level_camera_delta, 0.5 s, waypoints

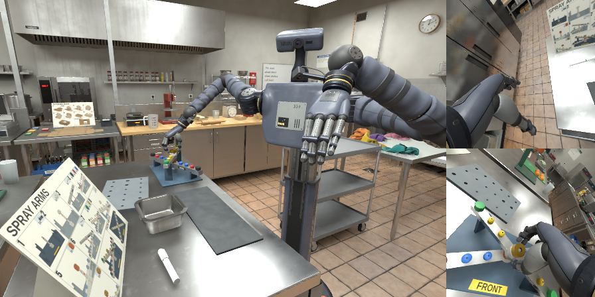R -272 353 1282, 1 100 0, -95 1 -32, 40, tips 15 19 124, 24 74 125, 6 74 125, -10 41 65, -21 39 59. L 206 144 518, 0 100 0, 60 0 80, 96, tips 15 12 123, 21 -106 124, 4 -106 125, -13 -107 122, -28 -104 102. Base. Camera 1392, 0 26 97, 100 -1 0

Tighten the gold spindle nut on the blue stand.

R499500501500472500500t500500500i500500500m500500500r500499500l500501499 L500500500 B500500500
